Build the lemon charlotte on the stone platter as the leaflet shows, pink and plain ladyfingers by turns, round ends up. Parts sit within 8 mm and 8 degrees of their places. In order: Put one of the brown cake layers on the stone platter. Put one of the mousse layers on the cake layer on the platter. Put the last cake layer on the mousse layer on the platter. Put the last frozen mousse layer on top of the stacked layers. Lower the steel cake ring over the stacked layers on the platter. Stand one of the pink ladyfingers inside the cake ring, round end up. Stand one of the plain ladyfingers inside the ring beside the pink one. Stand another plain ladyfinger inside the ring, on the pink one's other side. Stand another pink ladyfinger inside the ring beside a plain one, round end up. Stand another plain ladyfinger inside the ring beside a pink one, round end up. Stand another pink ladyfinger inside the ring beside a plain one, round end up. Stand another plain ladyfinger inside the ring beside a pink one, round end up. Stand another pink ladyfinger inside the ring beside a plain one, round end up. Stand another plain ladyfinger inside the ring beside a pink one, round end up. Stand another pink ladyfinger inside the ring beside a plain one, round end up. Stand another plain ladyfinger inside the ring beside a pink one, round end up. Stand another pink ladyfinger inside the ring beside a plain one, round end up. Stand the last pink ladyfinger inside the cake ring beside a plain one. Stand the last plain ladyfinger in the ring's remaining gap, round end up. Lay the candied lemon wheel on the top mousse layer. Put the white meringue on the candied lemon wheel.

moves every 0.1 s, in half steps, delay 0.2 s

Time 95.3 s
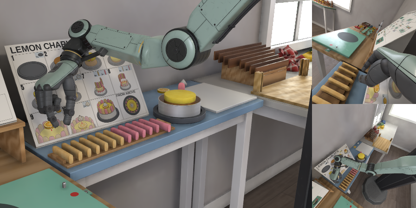C519 R441606507517596476428495430006t519538649i521575650m508552589r486548579e523552498

R499520494
hold
R500502500
hold
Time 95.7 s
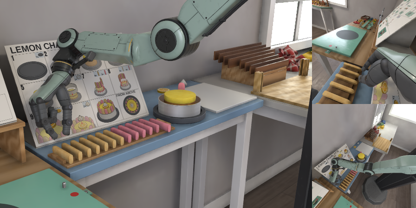C519 R441612504528592474426504433006t519538649i521575650m508552589r486548579e516546499

R500502500500500500500t500499500i500501500
R498510502500498500500t500495500i499504500
R498522504500494502500t500492500i499507500
R498524502t500492500i499508500
